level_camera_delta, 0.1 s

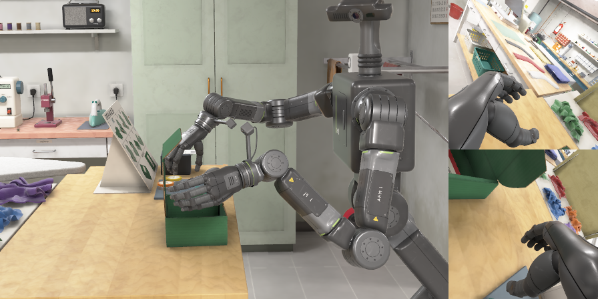R -124 470 2166, -14 98 12, -79 -4 -61, 71, tips 15 4 124, 21 90 125, 4 90 125, -12 91 122, -28 92 108. L -105 390 1601, -93 27 25, 26 0 97, 62, tips 15 -9 124, 21 -85 125, 4 -86 125, -13 -86 122, -27 -88 110. Base. Camera 581, 0 19 98, 100 1 0

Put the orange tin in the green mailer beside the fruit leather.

R476504552501491500501t500500500i500500500m500500500r500500500l500500500 L500500500500500500501i500500500m500501500r500500500l500501500 B500500500
